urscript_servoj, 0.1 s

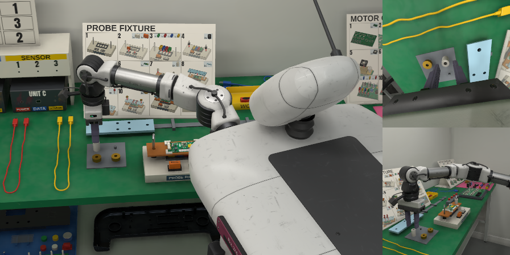R joints 9 103 -95 61 -76 92 -24, 842 241 60, 0 0 -100, 97 -25 0, 32. Torso joints 506. Camera -642 568 1205, 74 -32 -60, -37 -93 3
servoj([0.1582, 1.7950, -1.6590, 1.0681, -1.3307, 1.6025, -0.4108])
rq_move(181)
set_torso([0.506])

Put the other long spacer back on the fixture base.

servoj([0.1646, 1.7868, -1.6627, 1.0831, -1.3360, 1.5903, -0.4041])
